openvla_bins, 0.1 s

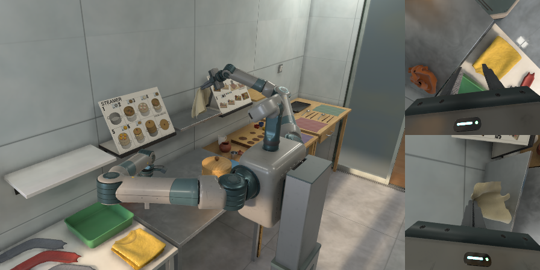R 3 -314 2082, -60 25 76, 35 94 -4, 2. L -273 333 1570, -5 89 45, 13 45 -88, 60. Base. Camera 1126, 1 -92 -40

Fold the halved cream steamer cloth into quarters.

129 134 114 122 137 129 0 129 127 128 129 125 120 119 128 128 128
